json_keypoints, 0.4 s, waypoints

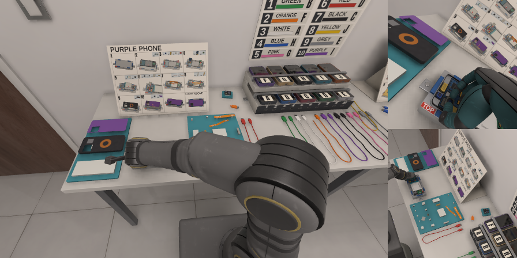R 364 313 30, -2 24 -97, 100 -6 -3, 4, tips 15 26 90, 15 49 92, 5 37 58. Base. Head -5 48. Camera 18 152 556, 67 -6 -74, -9 -100 0
{"arm": {"points": [366.3, 284.6, 146.5, 352.2, 313.9, 30.4, 376.2, 312.5, 29.6], "thumb": [14.7, 26.0, 90.2], "index": [15.2, 48.6, 91.6], "middle": [5.5, 36.7, 57.5]}, "base": [0.0, 0.0, 0.000], "head": [-0.086, 0.838]}

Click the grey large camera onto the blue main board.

{"arm": {"points": [366.3, 286.2, 143.4, 354.0, 316.1, 27.4, 374.2, 315.1, 26.8], "thumb": [15.8, 34.1, 87.3], "index": [16.3, 40.7, 87.7], "middle": [5.5, 36.7, 54.9]}, "base": [0.1, -0.2, 0.000], "head": [-0.088, 0.837]}
